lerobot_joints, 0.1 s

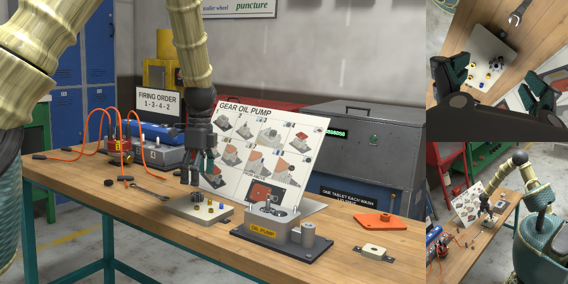R joints 147 5 16 119 -24 -32 93, 634 -118 87, 0 0 -100, 88 48 0, 104. Torso joints 545. Camera -68 -946 447, 66 72 -23, 74 -67 3
{"j1.pos": 146.7, "j2.pos": 4.6, "j3.pos": 15.9, "j4.pos": 118.8, "j5.pos": -24.0, "j6.pos": -32.0, "j7.pos": 93.1, "grip.pos": 93, "t1.pos": 544.8}

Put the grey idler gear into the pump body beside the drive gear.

{"j1.pos": 146.2, "j2.pos": 4.4, "j3.pos": 15.6, "j4.pos": 118.8, "j5.pos": -24.0, "j6.pos": -31.4, "j7.pos": 93.3, "grip.pos": 57, "t1.pos": 544.8}
